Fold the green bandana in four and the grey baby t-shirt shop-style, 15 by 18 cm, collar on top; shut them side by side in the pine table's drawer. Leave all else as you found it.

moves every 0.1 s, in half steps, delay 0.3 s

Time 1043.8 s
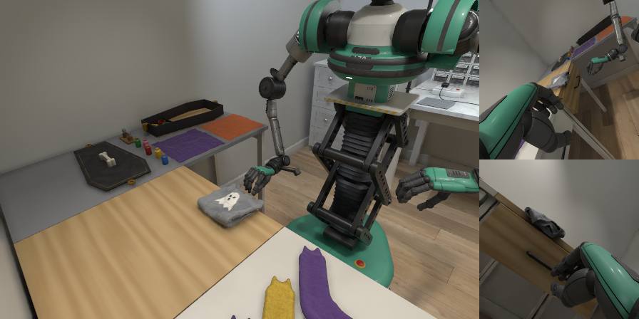C530 R506667469447559439461419455014t514531623i522560628m504560625r487562622l471562610e531587552 L603616386461590519581544461040t515481624i521426625m504426625r487425622l472423609e695532399

R476490479499500501500
R477494478
R477498478
R476498476t500501500
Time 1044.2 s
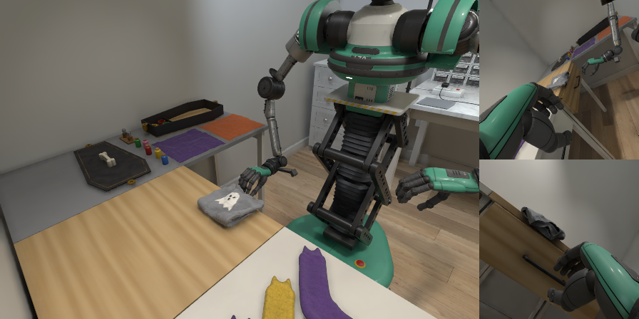C530 R501665464447558439462419456031t515523624i521570626m504569625r487570622l473572610e530587550 L603616386461590519581544461040t515481624i521426625m504426625r487425622l472423609e695532399

R476500476
R477502478
R476502479
R479502482
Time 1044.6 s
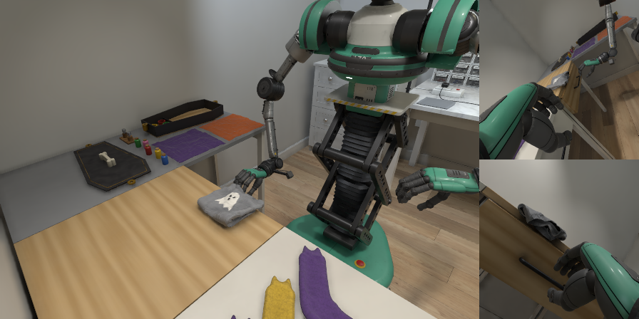C530 R496664460447558438462418456031t515523624i521570626m504569625r487570622l473572610e529587547 L603616386461590519581544461040t515481624i521426625m504426625r487425622l472423609e695532399

R483502483
R484504485
R484506485
R487510487
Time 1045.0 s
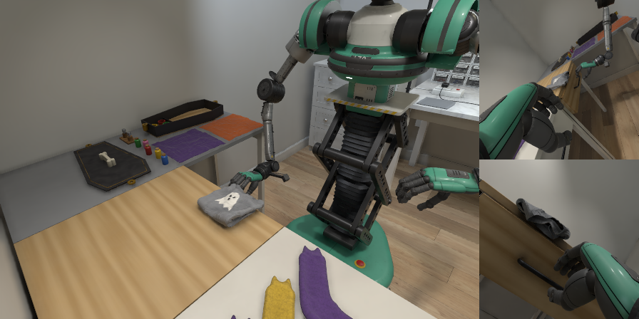C530 R492665455447558438462418456031t515524624i521570626m504569625r487570622l473572610e529588542 L603616386461590519581543461040t515481624i521426625m504426625r487425622l472423609e695532399

R489512489
R490512490
R491510492
R494508494
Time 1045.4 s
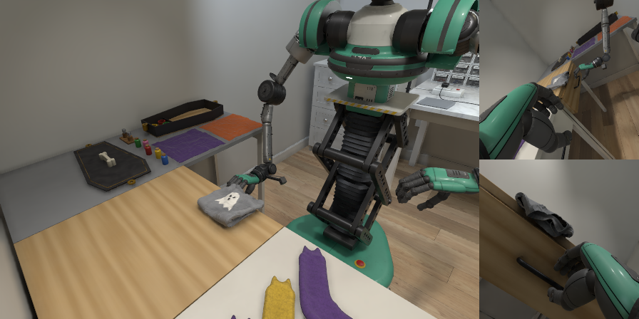C530 R488666452447558438463418456031t515524624i521570626m504569625r487570622l473572610e529589538 L603616386461590519581543461040t515481624i521426625m504426625r487425622l472423609e695532399

R497506497
R499504499
hold
R500500500
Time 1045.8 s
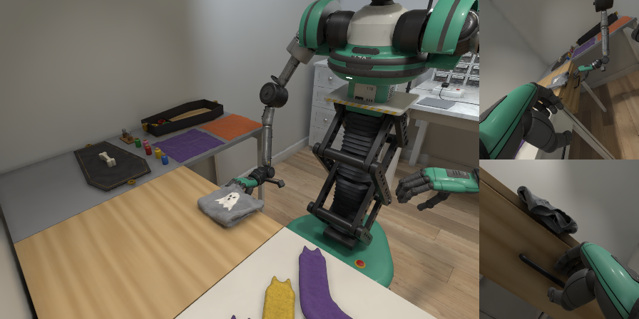C530 R487669450447558438462418456031t515524624i521570626m504569625r487570622l473572610e531590534 L603616386461590519581543461040t515481624i521426625m504426625r487425622l472423609e695532399

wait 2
Rt500503500i500495500m500496500r500496500l500497500
Rt500504500i500494500m500495500r500495500l500496500
Ri500494500m500495500r500495500l500495500
Rt500503501i500494500m500495500r500495500l500495500
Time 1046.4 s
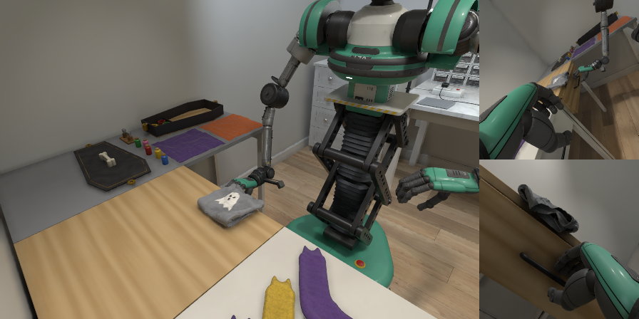C530 R487669450447558438462418456031t515524624i521570626m504569625r487570622l473572610e532591533 L603616386461590519581544461040t515481624i521426625m504426625r487425622l472423609e695532399

Rt500503501i500494500m500495500r500495500l500495500
Rt500504500i500494500m500495500r500495500l500494500
Rt500506500i500493500m500495500r500495500l500494500
Rt500506500i500493500m500495500r500495500l500494500
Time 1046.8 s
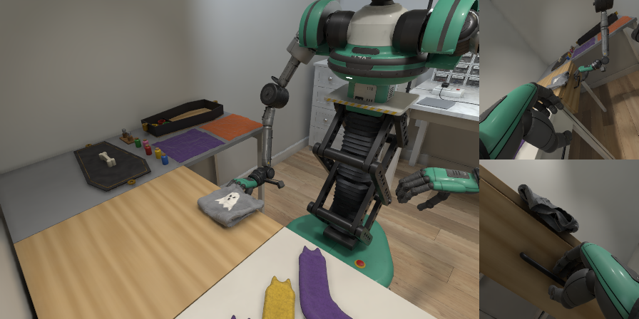C530 R487669450447558438462418456020t515528624i521563626m504564625r487564622l473567610e532591533 L603616386461590519581544461040t515481624i521426625m504426625r487425622l472423609e695532399

Rt500506500i500493500m500494500r500495500l500494500
Rt500506499m500494499r500495500l500494500
Rt500503499i500495498m500499499r500494500l500494500
Rt502519493i499487495m500497498r500492500l500494499
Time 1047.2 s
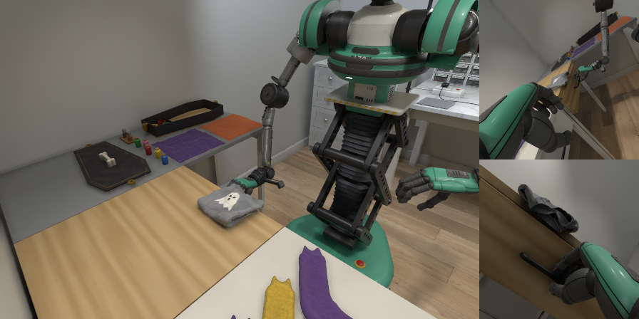C530 R487669450447558438462418456007t515534625i521555626m504557626r487558622l473559610e532591533 L603616386461590519581544461040t515481624i521426625m504426625r487425622l472423609e695532399

Rt504533484i498480491m501494496
Rt506541477i497476488m501491495r501493497
Rr502492496l501498499
Ri498476488
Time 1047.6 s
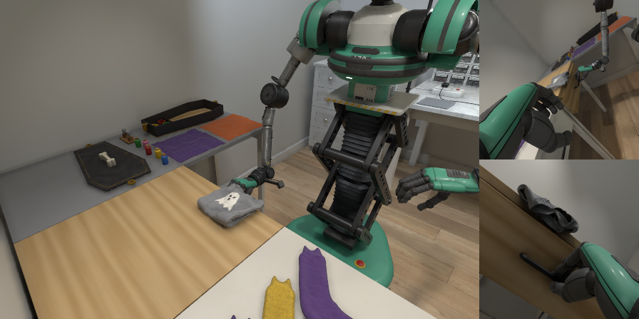C530 R486669450447558438462418456002t515536625i522552626m504553624r487551622l472552610e532591533 L603616386461590519581544461040t515481624i521426625m504426625r487425622l472423609e695532399

R504498504r502494497
hold
R507498507
R513498510
R517496514
R520496517
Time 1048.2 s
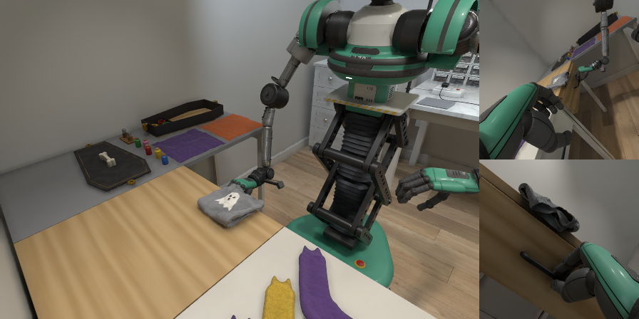C530 R486669450446558438463418456000t516539624i521551626m505550623r488549622l472551609e532591533 L603616386461590519581543461040t515481624i521426625m504426625r487425622l472423609e695532399

R520496520
R523496520
R524496521
R527496524
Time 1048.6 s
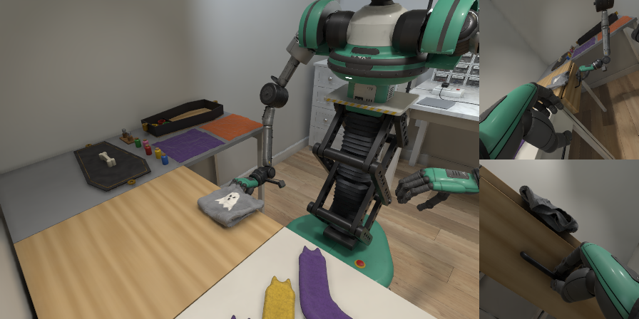C530 R488669452446558438463418456000t516539624i521552626m505550623r488549622l472551609e532591535 L603616386461590519581543461040t515481624i521426625m504426625r487425622l472423609e695532399

R530496527
R533496529
R537496534500500497500t505538479m500493497r501493496l502497499
R538496535
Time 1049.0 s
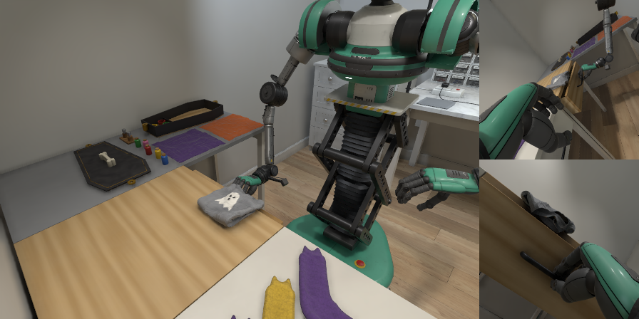C530 R491669455446558438463418456000t516539624i521552626m505550623r488549622l472551609e531590539 L603616386461590519581543461040t515481624i521426625m504426625r487425622l472423609e695532399

R540496537
R541496538
R543496539501500499500
R543496539
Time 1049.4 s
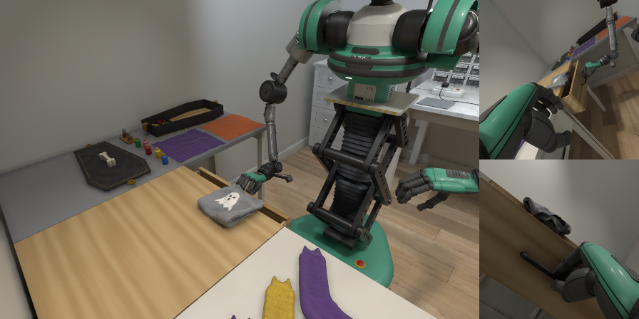C530 R497669461447559439462419455000t516538624i521552626m505550624r488549622l473551609e532590545 L603616386461590519581543461040t515481624i521426625m504426625r487425622l472423609e695532399

R543496539
R543496539
R543496539500500497500
R541496538e499492524
